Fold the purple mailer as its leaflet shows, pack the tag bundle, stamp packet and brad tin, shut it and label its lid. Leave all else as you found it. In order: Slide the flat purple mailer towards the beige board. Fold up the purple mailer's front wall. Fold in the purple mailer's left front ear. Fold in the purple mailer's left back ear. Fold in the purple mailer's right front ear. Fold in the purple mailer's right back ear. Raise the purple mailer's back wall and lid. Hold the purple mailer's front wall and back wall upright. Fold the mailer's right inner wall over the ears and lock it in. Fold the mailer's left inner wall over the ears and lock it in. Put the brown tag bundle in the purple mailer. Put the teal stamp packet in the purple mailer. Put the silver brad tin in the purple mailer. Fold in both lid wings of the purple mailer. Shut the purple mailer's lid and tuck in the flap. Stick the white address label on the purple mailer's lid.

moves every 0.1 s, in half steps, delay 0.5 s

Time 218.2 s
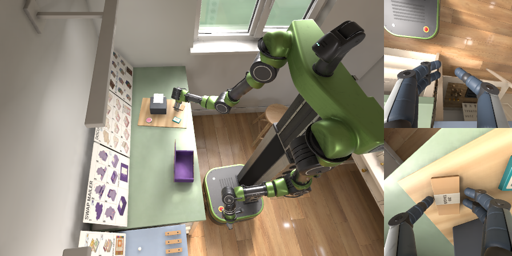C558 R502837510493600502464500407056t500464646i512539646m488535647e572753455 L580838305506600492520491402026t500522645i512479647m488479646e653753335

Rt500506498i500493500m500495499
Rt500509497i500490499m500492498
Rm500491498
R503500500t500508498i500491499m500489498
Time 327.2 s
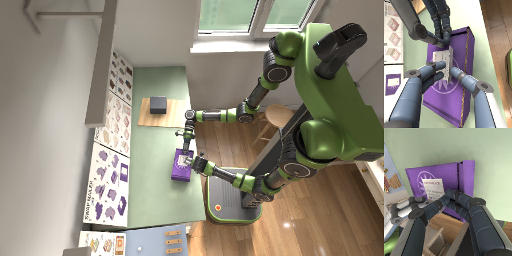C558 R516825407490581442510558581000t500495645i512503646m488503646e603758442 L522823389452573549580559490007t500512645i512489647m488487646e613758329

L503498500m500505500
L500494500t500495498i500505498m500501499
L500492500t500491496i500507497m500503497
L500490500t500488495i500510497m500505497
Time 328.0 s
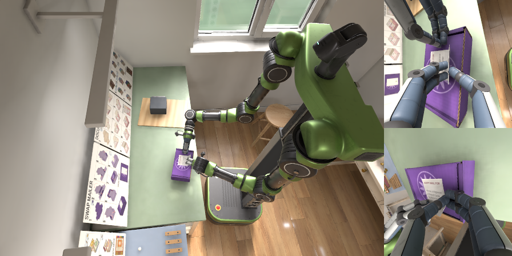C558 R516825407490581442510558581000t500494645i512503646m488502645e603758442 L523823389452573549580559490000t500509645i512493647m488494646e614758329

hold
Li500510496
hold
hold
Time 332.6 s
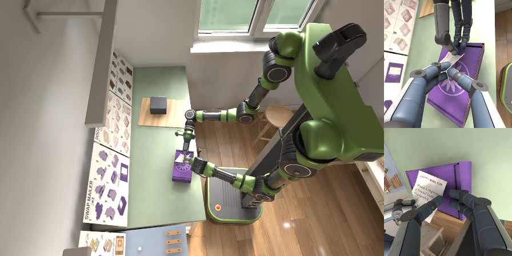C558 R516823407490581442510558581015t500482645i512514646m488515646e604758442 L519815389445568548582553520000t500505644i512497646m488494645e618758328

R464494465503504516500 L504512499514480488500
R475502468502504514500t500501500 L503512500508488485500
R484504472 L501510502504494483500
R492504478 L500508500501498486500
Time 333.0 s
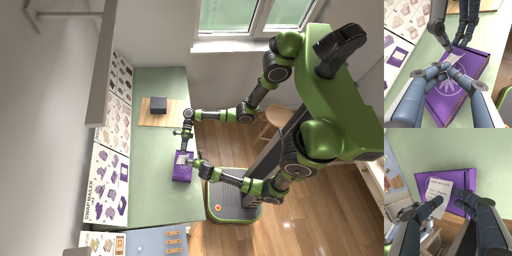C558 R511817403489584447505554584017t500483645i512516647m488518647e601757442 L520816388432559544573547549000t500505644i512497646m488494645e625757325

hold
hold
hold
hold
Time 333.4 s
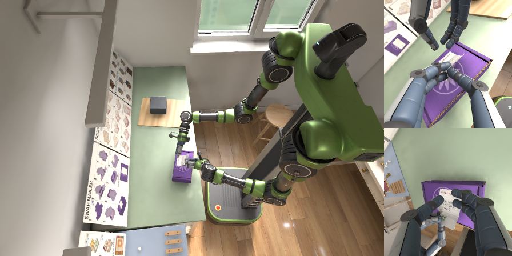C558 R504816398481584449502552585014t500484645i512515647m488515647e599757441 L521818388431560541570538561000t500505644i512497646m488494645e625757325

R503508492 L503502500500500497500
R501516483 L500506500499500496500
R502524475 L498508501500502494500
R500526476500502500500 L497506500500502494500
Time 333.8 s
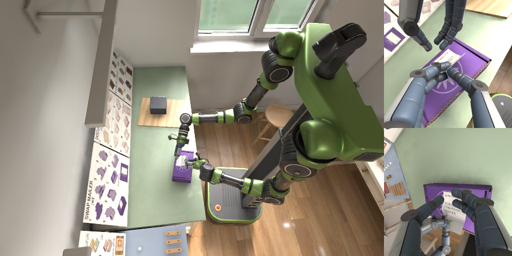C558 R503816395480584449502552585014t500484645i512515647m488515647e599757441 L520819388434563541571535561000t500505644i512497646m488494645e624757326

R503526482
R504522489
R503518495
R503514497 L503500500
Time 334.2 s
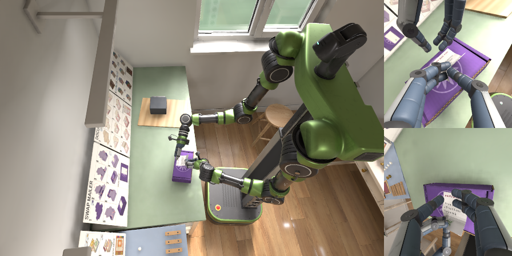C558 R503818394480584449502552585014t500484645i512515647m488515647e598757440 L521820388435564541572534561000t500505644i512497646m488494645e623757326

R502512499
R502512499m500501500
hold
R503510497m500505502
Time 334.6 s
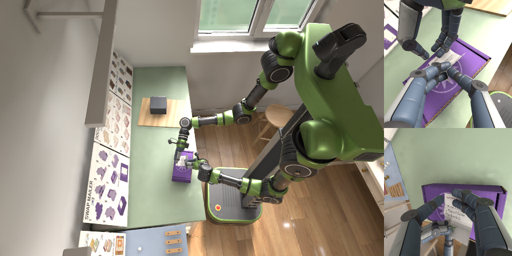C558 R503822391480584449502552585014t500484645i512515647m488515647e597757440 L520820388437566542573532560000t500505644i512497646m488494645e622757327

Rm500506503
Rm500508503
Lt500494497m500506497
Rm500510504
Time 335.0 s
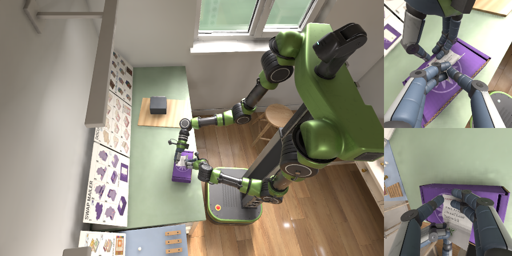C558 R503824391479584449502552585011t500484645i512515647m488510645e596757440 L520821388437566541573532560000t500505644i512497646m488494645e622757327

Rm500511504
Ri500502501m500512505
Rm500513505
Ri500503501m500514505
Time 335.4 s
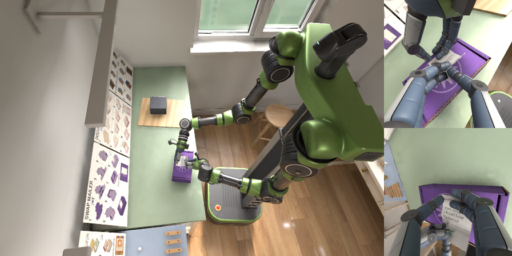C558 R503824391479584450502552585010t500484645i512513646m488510644e596757440 L520821388437566541573532560000t500505644i512497646m488494645e621757327

Rm500514505 Lt500499500i500496500m500496500
Rm500515505 Lt500499500
Rm500516505 Lt500500499
Rm500517506 Lt500501500i500496500m500496500
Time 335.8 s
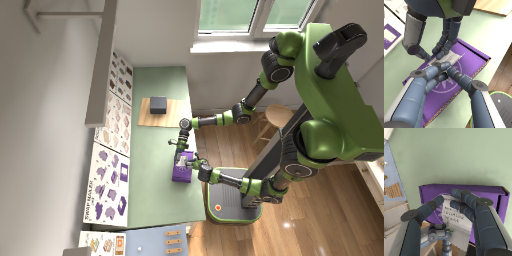C558 R503824391479584450502552585011t500484645i512514646m488510645e596757440 L520821388437566541573532560000t500505644i512497646m488494645e621757327

Rm500518506 Li500496500
Lt500500501i500495500m500496499
Rm500519505 Li500495501m500495500
Li500494501m500494501
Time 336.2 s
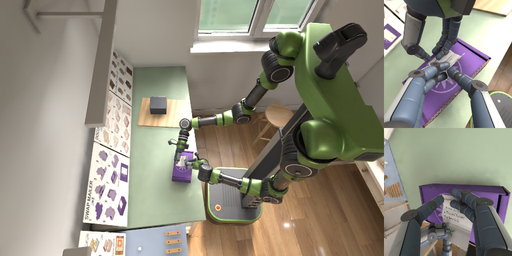C558 R503824391480584449502552585011t500484645i512514647m488511645e596757440 L520821388437566542573532560000t500505644i512494646m488491645e621757327

Rm500520505 Li500494501m500494501
Rm500521505 Lt500500499i500494501m500494501
Li500494501m500494501
Rm500522506 Li500494501m500494501
